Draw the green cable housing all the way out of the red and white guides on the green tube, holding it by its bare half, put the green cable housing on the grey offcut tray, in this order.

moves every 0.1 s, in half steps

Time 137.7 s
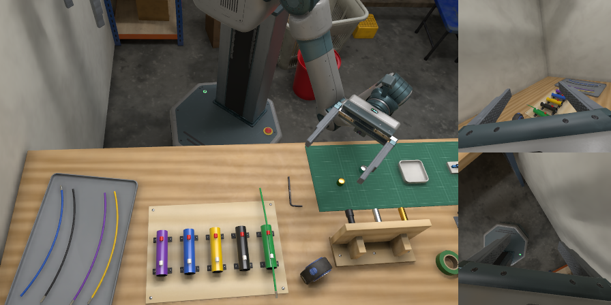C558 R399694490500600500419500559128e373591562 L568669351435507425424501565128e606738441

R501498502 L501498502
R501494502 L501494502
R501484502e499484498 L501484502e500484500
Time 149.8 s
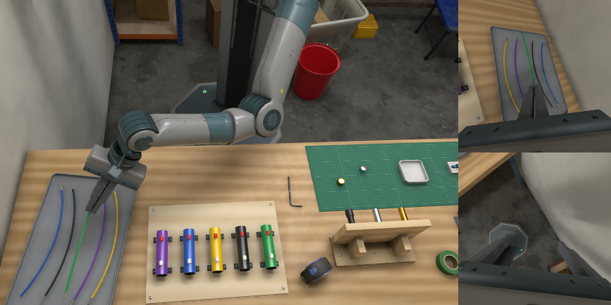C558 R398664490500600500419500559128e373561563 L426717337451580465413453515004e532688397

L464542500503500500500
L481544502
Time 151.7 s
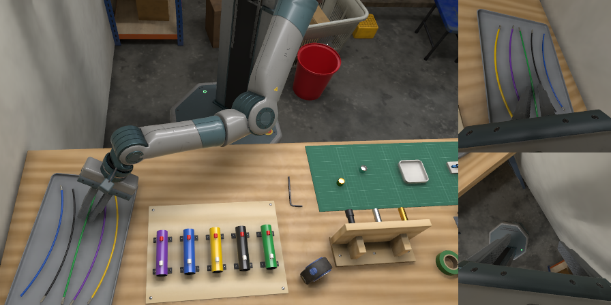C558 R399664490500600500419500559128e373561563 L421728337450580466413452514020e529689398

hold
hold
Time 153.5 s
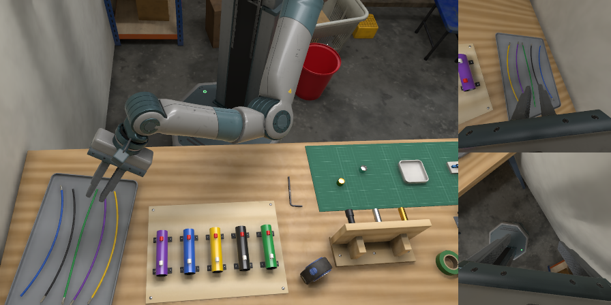C558 R399664490500600500419500559128e373561563 L432703341450580466413452514020e538685392

hold
hold
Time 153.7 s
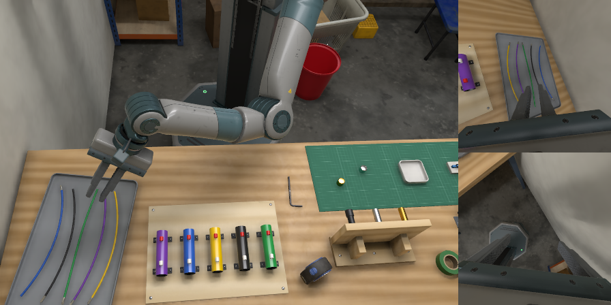C558 R399664490500600500419500559128e373561563 L432703341450580466413452514020e538685392

hold
hold
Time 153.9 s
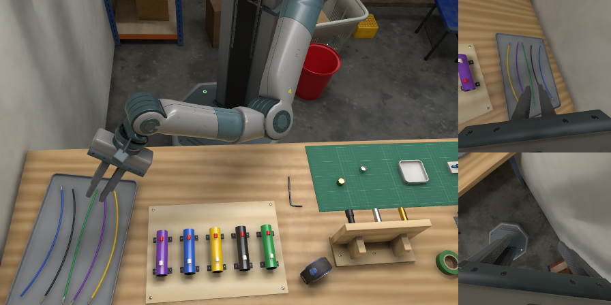C558 R399664490500600500419500559128e373561563 L432703341450580466413452514020e538685392

hold
hold
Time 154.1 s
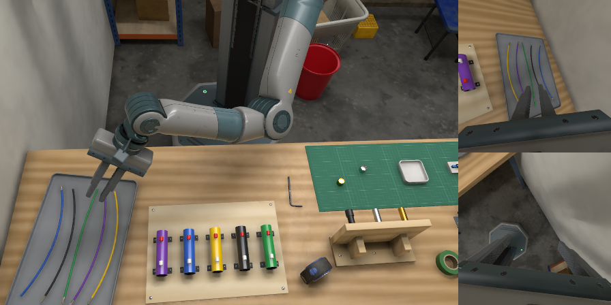C558 R399664490500600500419500559128e373561563 L432703341450580466413452514020e538685392

hold
hold
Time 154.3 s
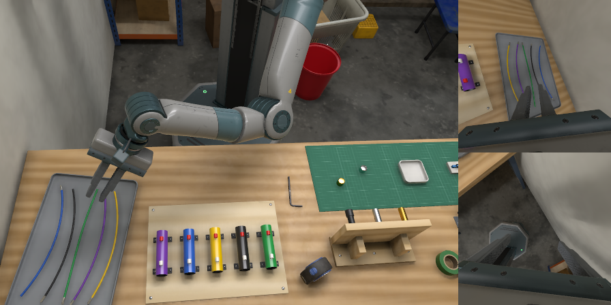C558 R399664490500600500419500559128e373561563 L432703341450580466413452514020e538685392

hold
hold
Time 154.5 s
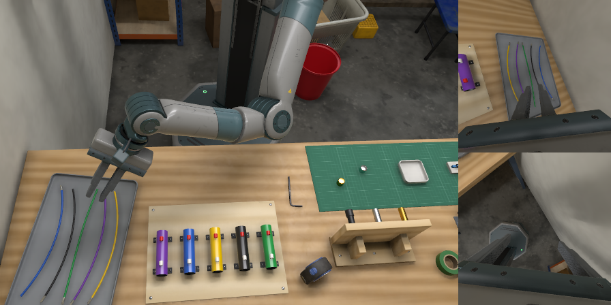C558 R399664490500600500419500559128e373561563 L432703341450580466413452514020e538685392

hold
hold
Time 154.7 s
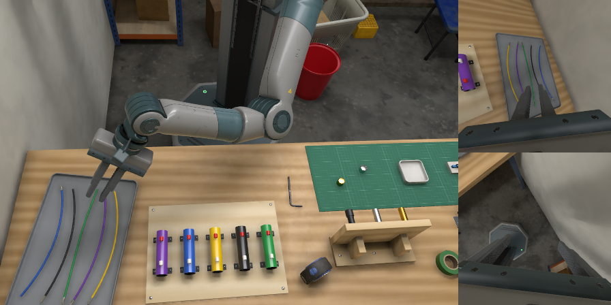C558 R399664490500600500419500559128e373561563 L432703341450580466413452514020e538685392

done
